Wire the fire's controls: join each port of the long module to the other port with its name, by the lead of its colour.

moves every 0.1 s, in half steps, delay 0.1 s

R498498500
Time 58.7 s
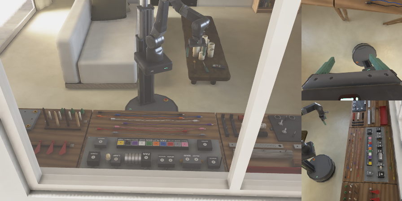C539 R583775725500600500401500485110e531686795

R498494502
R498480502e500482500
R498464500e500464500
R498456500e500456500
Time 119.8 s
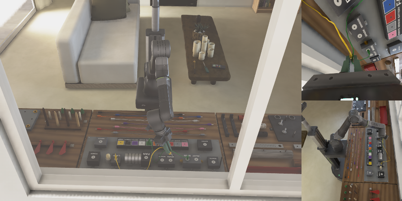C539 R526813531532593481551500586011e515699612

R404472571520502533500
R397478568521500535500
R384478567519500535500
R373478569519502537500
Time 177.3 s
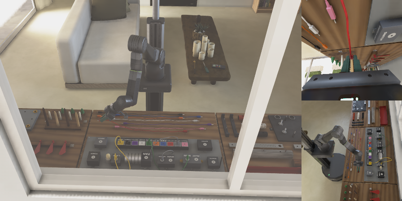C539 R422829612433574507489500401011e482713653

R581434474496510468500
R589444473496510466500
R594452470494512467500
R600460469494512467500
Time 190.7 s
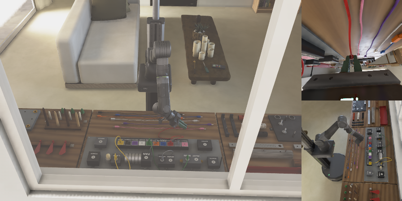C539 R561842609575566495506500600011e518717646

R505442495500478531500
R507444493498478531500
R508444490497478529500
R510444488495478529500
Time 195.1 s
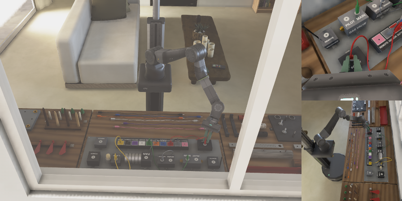C539 R588842574470582451415500552011e572731659

hold
hold
R498518498504500497500
R495528497
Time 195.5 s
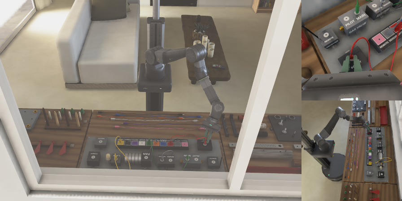C539 R588842574470582451415500552011e572731659

R495534495504498497500
R495538495
hold
R495540495506500497500
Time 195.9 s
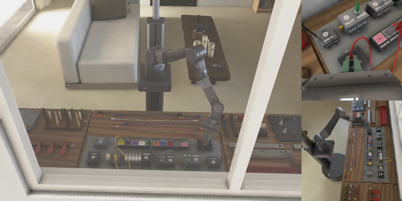C539 R588843574470582451415500552011e572733658

hold
hold
R493542493504500497500
R495544493
R495546493504498497500
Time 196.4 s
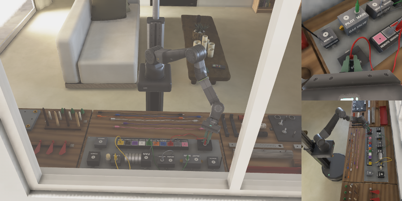C539 R588843574470581450415500552011e572734658

hold
hold
R495532495504500497500
R496520499504500499500
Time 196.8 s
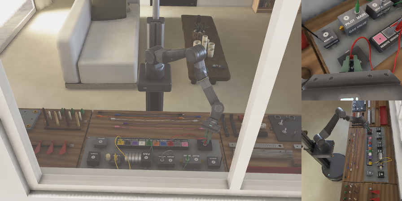C539 R588843574470581450415501552011e572734658

R498508500502500500500
R498498502
R498496502500498500500
hold
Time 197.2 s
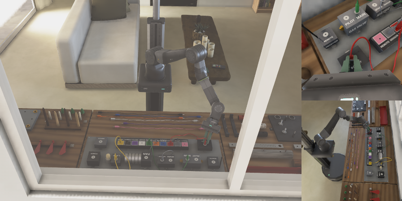C539 R588843574470581450415500552011e572732659

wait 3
R498494502500500500510
R498494502500500500508
hold
hold
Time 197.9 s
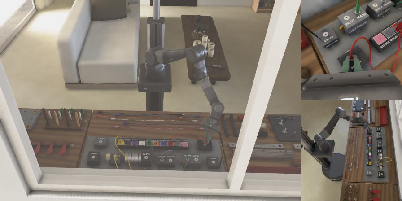C539 R588843573470581450414500552017e572732659

hold
hold
hold
hold
R504486509
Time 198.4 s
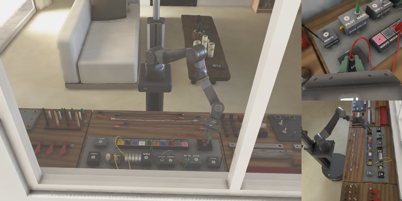C539 R588843574470581450414500552019e572732659

R507470517500500500503
R513444524500498498500
R514428530504496497500
R511424526507488497500
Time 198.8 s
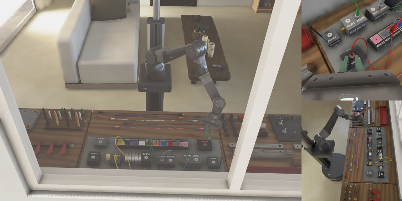C539 R590834577471581450414500551021e572726663

R507432517513480493500
R497442507517476493500
R490452500519474492500
R479460496521472492500
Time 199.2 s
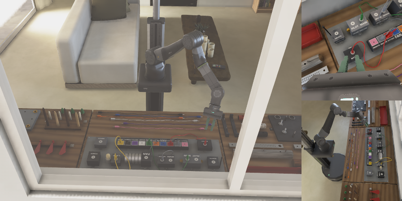C539 R591821580482587455407500537022e566714669

R468466492521470494500
R459474489520470496500
R457484488520470496500
R455490486522470498500
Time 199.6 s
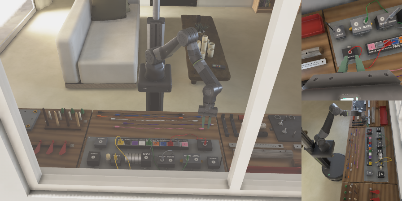C539 R584814578495594467401500515022e558708668

R453496487522470498500
R451500487520470500500
R451500487521470502500
R453504487521470502500
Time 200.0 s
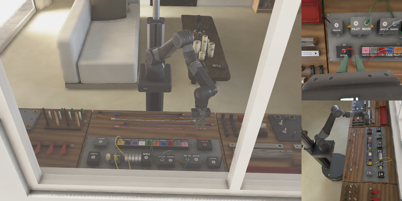C539 R574814574501598482400500492022e550709662

R453508487521472502500
R453512489521472504500
R453516489522470506500
R457522490520470508500
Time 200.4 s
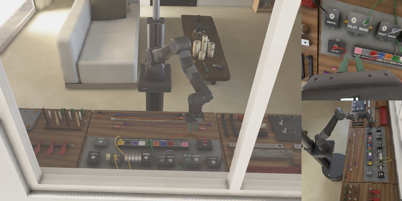C539 R564816571501600498404500470022e546715654

R460526491518470509500
R464530493518472509500
R466534494518472511500
R471540497518470511500
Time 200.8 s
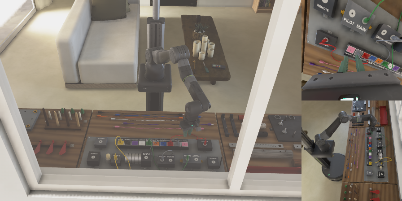C539 R556823569493599513413500450022e544726646

R475544499516472511500
R480552502512476512500
R484556503510480508500
R489548504505488505500
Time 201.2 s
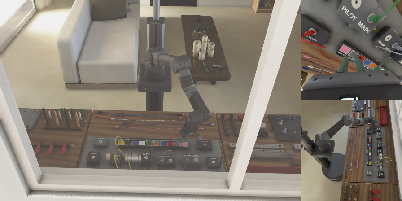C539 R551834568481596521425500434022e546739640

R491536504
R494518503
R496504503500500500500
hold
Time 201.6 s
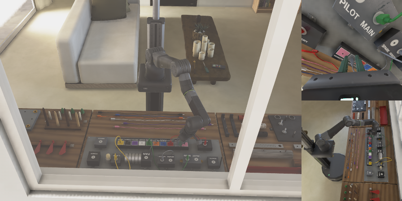C539 R550840568479595522428500431022e547745638

hold
R491506508503500504500
R485512517507500507500
R482514522507500507500
R480510522505500505500
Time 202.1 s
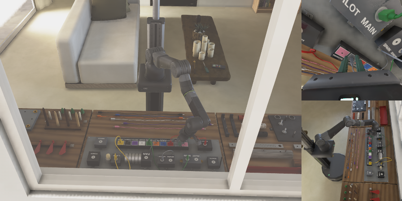C539 R548842570476594525428500431022e547747638

R479506520
R483504517
hold
hold
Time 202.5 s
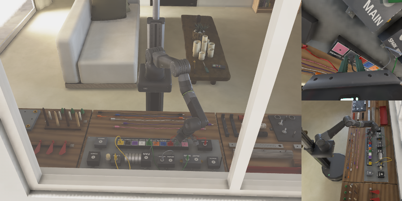C539 R545844574474593527428500431022e546745638

R498498502
R498498502500500500478
hold
hold
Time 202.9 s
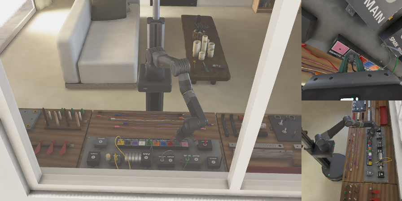C539 R544844574474593527428500431018e546744638

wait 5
R496508503
R497516505498500498500
R495526505
R493532507498500498500
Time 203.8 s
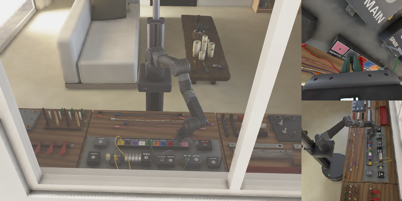C539 R544844574474593527428500431011e546744638

R493534507
R495534507500500498500
hold
hold
R497514505502500500500
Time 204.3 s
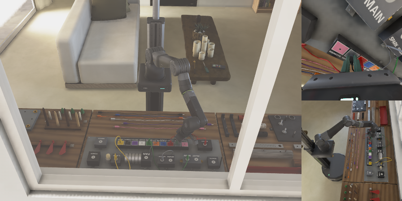C539 R544844574475593526428500431011e546744638

R500498502502500502500
R500494500
hold
hold
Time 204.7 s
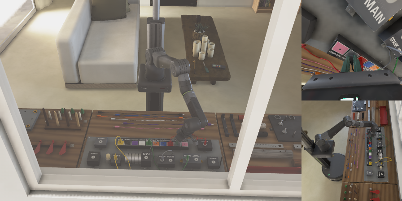C539 R544844574474593528428500431011e546745638

R498494500500500500510
hold
hold
hold
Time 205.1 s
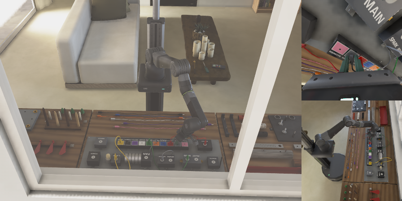C539 R544844574474593528428500431021e546745638

hold
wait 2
R507494495
R517486484498500498500
R523476479493500493500
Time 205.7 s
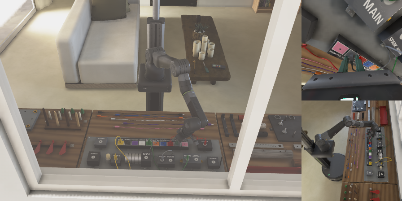C539 R545843574474593528428500431021e547745638

R519464480488500488500
R508458488492498491500
R496454501500494500500
R480438512505486507500
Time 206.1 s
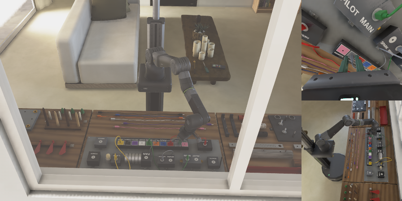C539 R549836569479595522428500430021e546742639

R464416523508482511500
R444416535510480512500
R425428543513480514500
R412448549511480514500
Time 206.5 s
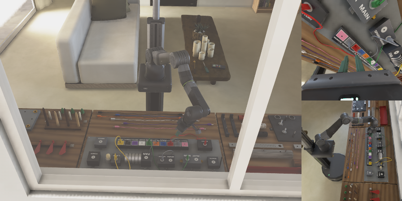C539 R542821574470592524438500422021e544731644

R407462554509478515500
R403474559509478515500
R399484560509480517500
R399494558509480517500
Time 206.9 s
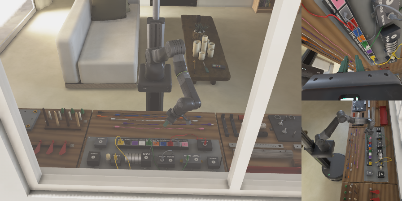C539 R522812585456586524451500413021e537716650

R401500557507480517500
R401506559507478515500
R401510559505478515500
R403514557505480517500
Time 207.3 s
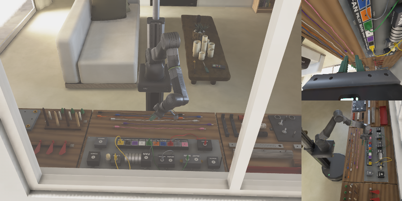C539 R500812597442579521466500406021e530707656

R405522555505480517500
R408532554503480516500
R412540553503480516500
R421552547501480518500
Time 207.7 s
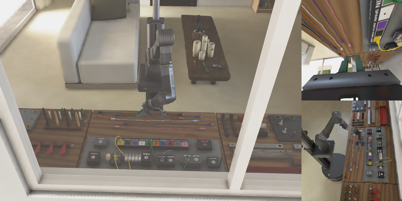C539 R478817609430570514480500402021e522704657

R431568542501480518500
R447580532501482514500
R464582523500484512500
R478566514500488508500
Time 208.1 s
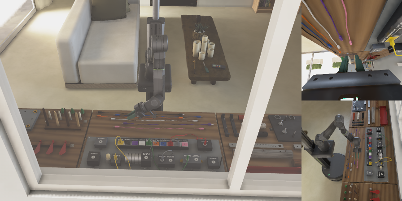C539 R463832618421561504495500400021e514712649

R491546508499492504500
R496522503
hold
hold
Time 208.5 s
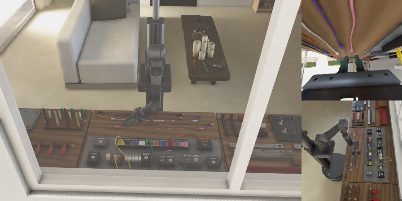C539 R460843620418558499501500400021e510721643

hold
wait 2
R502498502
hold
hold
